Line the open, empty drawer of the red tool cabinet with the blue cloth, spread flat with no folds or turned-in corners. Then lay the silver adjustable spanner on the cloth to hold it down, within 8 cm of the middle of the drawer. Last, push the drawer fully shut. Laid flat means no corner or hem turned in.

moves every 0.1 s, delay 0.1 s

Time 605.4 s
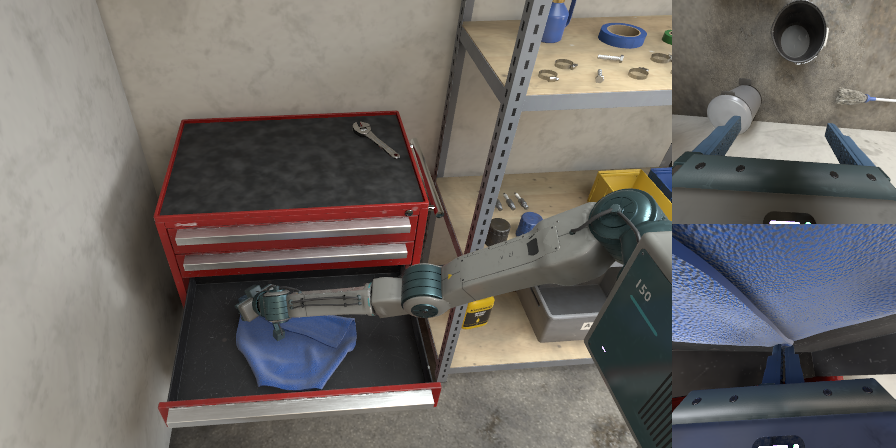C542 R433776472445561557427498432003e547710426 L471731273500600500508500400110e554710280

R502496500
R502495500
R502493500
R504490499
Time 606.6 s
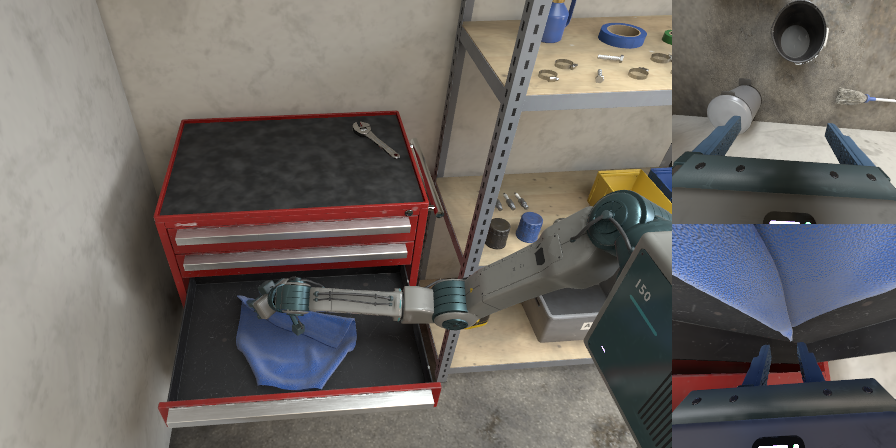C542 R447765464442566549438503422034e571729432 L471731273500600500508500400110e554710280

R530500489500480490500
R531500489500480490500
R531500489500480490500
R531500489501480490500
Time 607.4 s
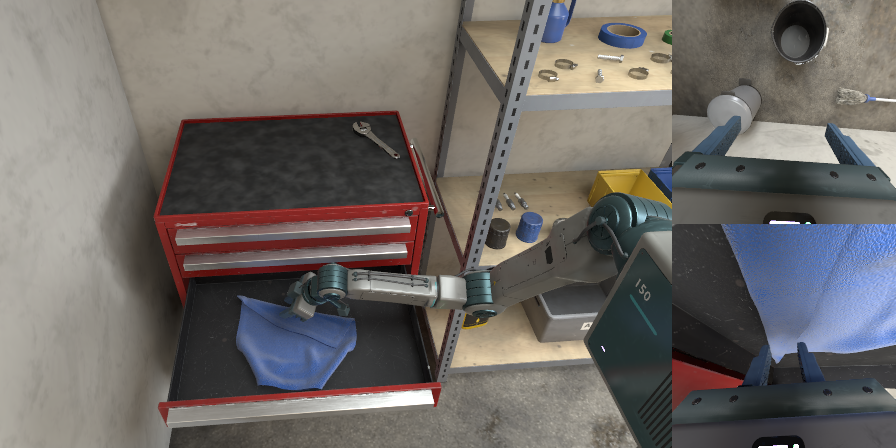C542 R467766456443579522483515403034e590733445 L470731273500600500508500400110e554710280

R531500490500480489500
R532500489500480490500
R532500490500480490500
R532500490500480490500
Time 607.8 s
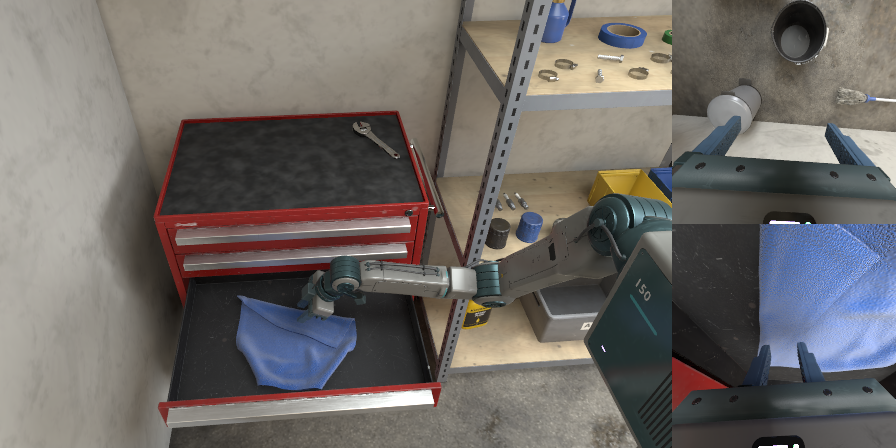C542 R478767453449586509508515402035e596732452 L470731273500600500508500400110e554710280

R532499490501481490500
R533500490501481490500
R533500490501481489500
R533500490500480489500
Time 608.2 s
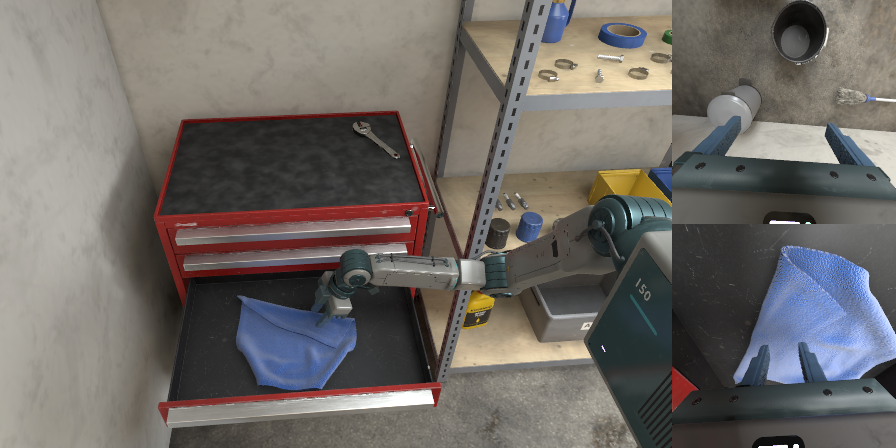C542 R489767449459591500532514406037e601731457 L470731273500600500508500400110e554710280

R533499490500480489500
R533499491500480490500
R533499491501480490500
R534499491501481490500
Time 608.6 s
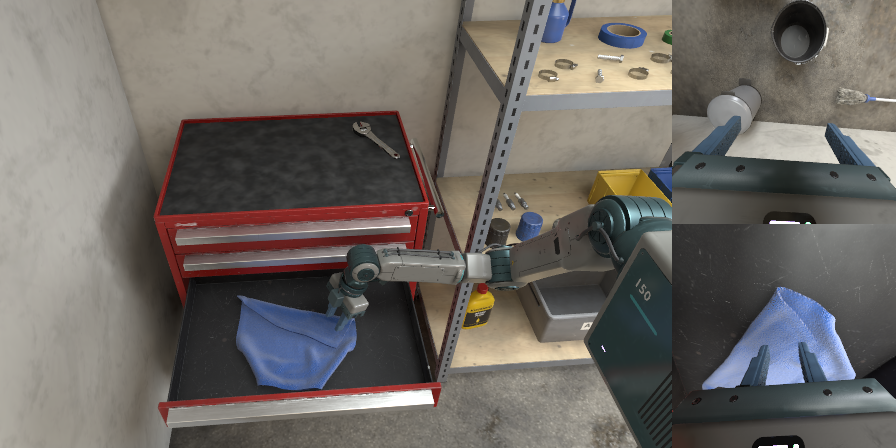C542 R500768446471595491555509417037e605729461 L470731273500600500508500400110e554710280

R533499491501481490500
R533499491500481490500
R526499493500485492500
R515499496500491495500
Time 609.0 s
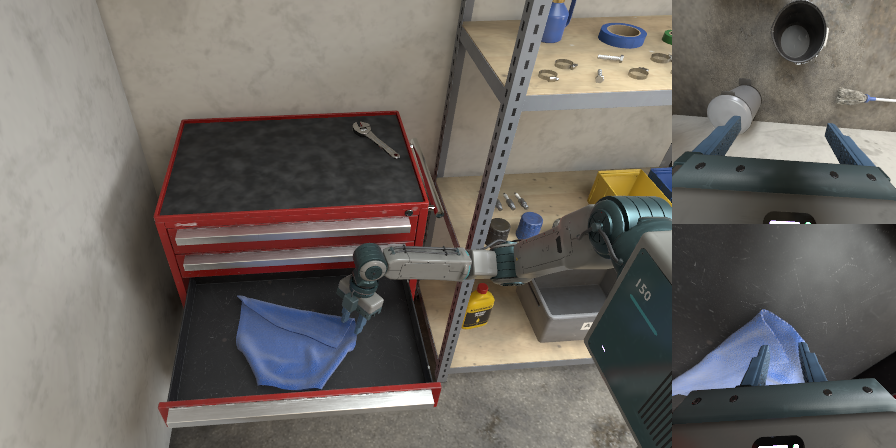C542 R511768443485598487573502432037e608729463 L470731273500600500508500400110e554710280

hold
R502499499
hold
hold
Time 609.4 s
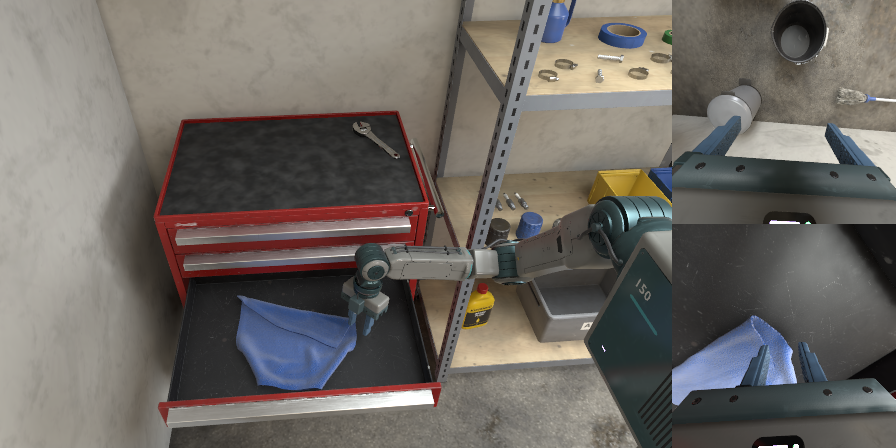C542 R513768443489598487576500436037e608729463 L470731273500600500508500400110e554710280

R494498497501507498500
R487498494503513496500
R481497491504518495500
R480497490504519495500
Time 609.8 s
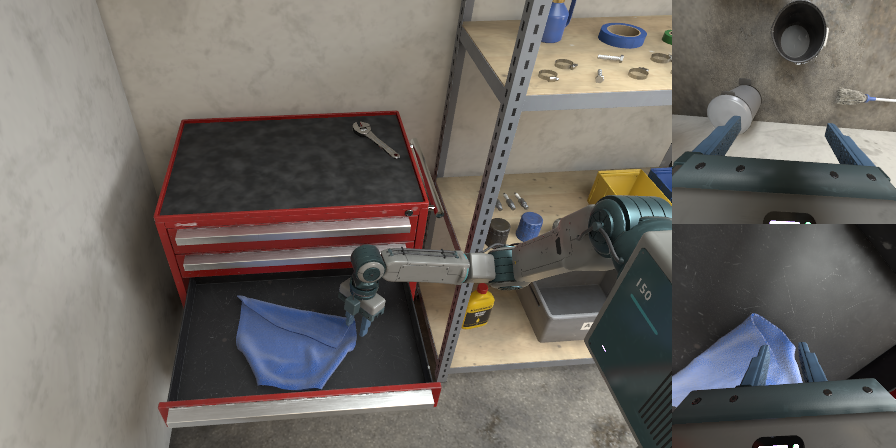C542 R510768441491599490568499427037e603731457 L471731273500600500508500400110e554710280

R481497491504520495500
R481498491504520495500
R481498491504519495500
R482499491504519495500
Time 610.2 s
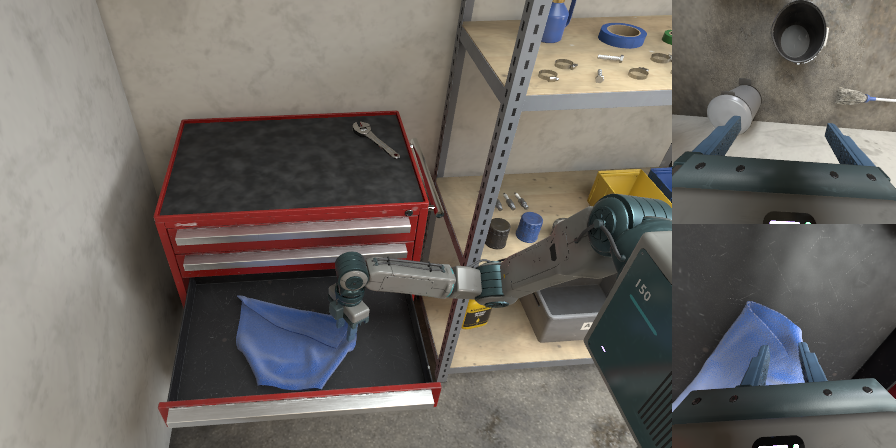C542 R503768438496600496549499413037e593734447 L470731273500600500508500400110e554710280

R485504493504516496500
R488510494503512497500
R493518497502507498500
R497523499
